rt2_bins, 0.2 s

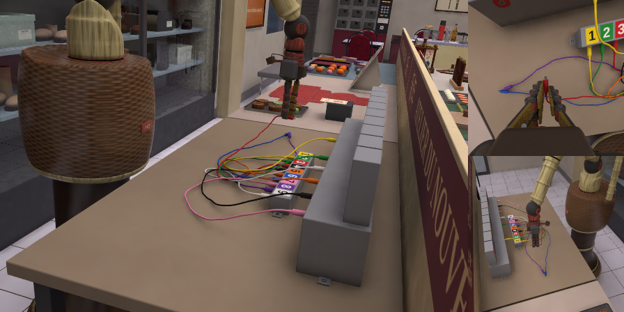R 559 316 127, -1 -1 -100, -17 -99 1, 10. Base. Camera 838 -1136 486, -28 90 -34, 94 32 7

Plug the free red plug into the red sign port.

0 169 149 132 128 128 146 255 128 128 128
